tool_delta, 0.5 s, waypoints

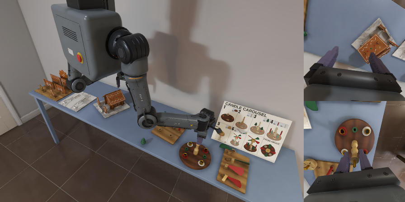R 328 816 704, 1 100 0, -30 0 -96, 31. L -191 715 1149, 0 100 0, -96 0 29, 94. Base. Camera 1755, 2 59 80, 100 -4 0

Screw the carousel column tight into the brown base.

R500500501500500373486 L499500500 B500500500
